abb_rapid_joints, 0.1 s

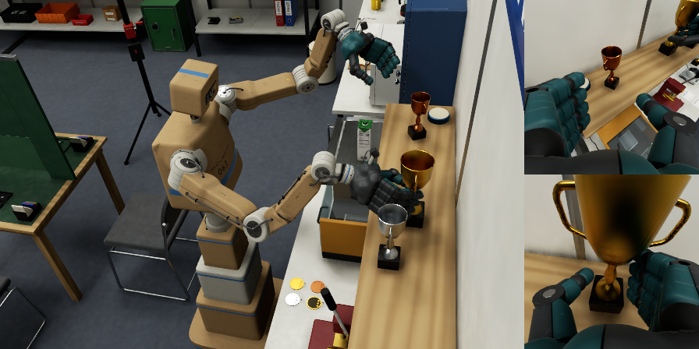R joints 68 35 77 26 -74 93, 834 -323 695, 94 2 -33, 6 -99 11, 62, tips 0 -46 180, 43 42 183, 14 42 183, -14 42 183, -43 42 183. L joints 80 44 80 -115 97 -92, 692 212 784, 70 -51 -50, -59 -81 0, 88, tips 0 58 180, 43 -56 184, 14 -56 184, -14 -56 184, -43 -56 184. Torso joints 702. Camera 821 -1448 1794, -27 70 -66, 96 26 -12
T_ROB_R: MoveAbsJ [67.6,35.1,77.0,25.5,-73.6,93.2], vmax, fine, tool0;
T_ROB_R: g_MoveTo 62.4;
T_ROB_R: Set_thumb [0.0,-45.9,180.5];
T_ROB_R: Set_index [42.7,42.3,183.4];
T_ROB_R: Set_middle [14.2,42.3,183.4];
T_ROB_R: Set_ring [-14.2,42.3,183.4];
T_ROB_R: Set_little [-42.7,42.3,183.4];
T_ROB_L: MoveAbsJ [79.5,43.8,79.6,-114.8,96.7,-92.4], vmax, fine, tool0;
T_ROB_L: g_MoveTo 88.2;
T_ROB_L: Set_thumb [0.0,58.5,180.2];
T_ROB_L: Set_index [42.7,-55.5,183.7];
T_ROB_L: Set_middle [14.2,-55.5,183.7];
T_ROB_L: Set_ring [-14.2,-55.5,183.7];
T_ROB_L: Set_little [-42.7,-55.5,183.7];
Set_torso [701.9];

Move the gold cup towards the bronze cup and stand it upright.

T_ROB_R: MoveAbsJ [67.6,35.2,77.0,25.6,-73.6,93.2], vmax, fine, tool0;
T_ROB_R: g_MoveTo 60.8;
T_ROB_R: Set_thumb [0.0,-43.0,180.4];
T_ROB_R: Set_index [42.7,40.0,183.4];
T_ROB_R: Set_middle [14.2,40.0,183.4];
T_ROB_R: Set_ring [-14.2,40.0,183.4];
T_ROB_R: Set_little [-42.7,40.0,183.4];
T_ROB_L: g_MoveTo 89.0;
T_ROB_L: Set_thumb [0.0,59.1,180.2];
T_ROB_L: Set_index [42.7,-56.2,183.7];
T_ROB_L: Set_middle [14.2,-56.2,183.7];
T_ROB_L: Set_ring [-14.2,-56.2,183.7];
T_ROB_L: Set_little [-42.7,-56.2,183.7];
